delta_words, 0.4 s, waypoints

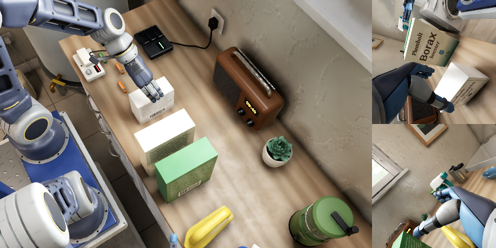R 47 721 74, 37 -9 93, 93 10 -36, 81, tips 13 -10 103, 18 89 104, 3 90 105, -11 90 102. L -87 818 535, 25 95 17, -55 -1 84, 81, tips 12 9 104, 18 -87 105, 3 -87 105, -10 -88 102. Camera 964, 3 89 45, 100 -4 0

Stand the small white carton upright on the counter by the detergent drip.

R right 0 tipaway 0 L right 14 down 52 away 9t501500500i500500500m500500500r500500500
